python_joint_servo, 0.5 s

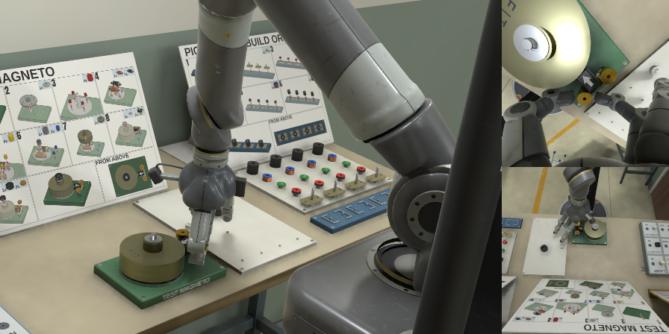R joints -31 41 -40 121 38 38 -3, 518 -41 35, 3 -3 -100, 63 -77 5, 31, tips 0 -29 157, 30 119 162, 0 25 160, -30 119 162. Torso joints 788. Camera -412 871 778, 62 -68 -40, -70 -71 11
arm.servo_j([-0.537, 0.715, -0.706, 2.119, 0.666, 0.655, -0.055])
arm.gripper.move(0.031)
arm.move_thumb(0.000, -0.029, 0.157)
arm.move_index(0.030, 0.119, 0.162)
arm.move_middle(0.000, 0.025, 0.160)
arm.move_ring(-0.030, 0.119, 0.162)
torso.move(0.788)

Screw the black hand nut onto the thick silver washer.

arm.servo_j([-0.561, 0.688, -0.738, 2.120, 0.622, 0.685, -0.034])
arm.move_index(0.030, 0.124, 0.157)
arm.move_ring(-0.030, 0.125, 0.157)
